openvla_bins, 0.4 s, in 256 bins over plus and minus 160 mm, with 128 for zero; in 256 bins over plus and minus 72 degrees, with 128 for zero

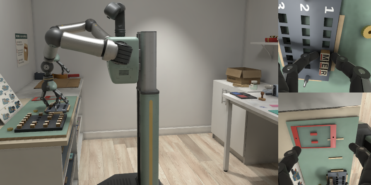R -630 -145 2121, 1 98 19, 99 -4 16, 100, tips 0 -59 145, 23 101 130, 0 58 147, -23 102 129. L -550 71 1783, 4 98 20, -99 7 -15, 24, tips 0 22 145, 23 -98 133, 0 -20 146, -23 -98 133. Base. Camera 454, 0 -98 -19

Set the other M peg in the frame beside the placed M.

128 128 128 128 128 128 202 128 128 128 128 128 128 128 128 128 128 128 128 133 107 115 128 128 128 47 128 128 128 128 126 127 128 128 128 128 127 127 128 128 128
